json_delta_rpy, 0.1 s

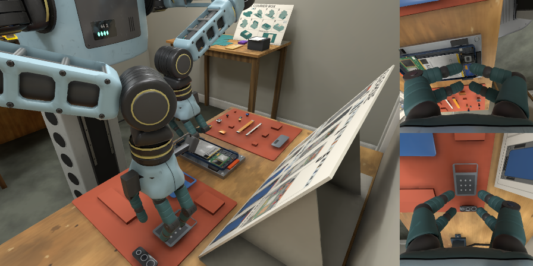R 427 -273 64, 0 0 -100, 97 -23 0, 39, tips 19 -28 131, 19 27 131, -19 27 131, -19 -28 131. L 316 13 36, 6 15 -99, -93 37 0, 9, tips 19 12 109, 19 -13 109, -19 -12 109, -19 12 109. Base. Camera 625 -497 405, -41 76 -51, 88 47 -2

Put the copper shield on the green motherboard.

{"right": {"position": {"x": 0.1, "y": -0.8, "z": -0.3}, "grip": 0.34}, "left": {"position": {"x": 1.8, "y": -2.4, "z": -0.9}, "rotation": {"roll": 2.7, "pitch": -1.4, "yaw": -4.0}, "grip": 0.01, "thumb": {"thumb_x": 0.0, "thumb_y": -2.2, "thumb_z": 0.0}, "index": {"index_x": 0.0, "index_y": 1.4, "index_z": 0.0}, "middle": {"middle_x": 0.0, "middle_y": 2.1, "middle_z": 0.0}, "ring": {"ring_x": 0.0, "ring_y": -2.0, "ring_z": 0.0}}}
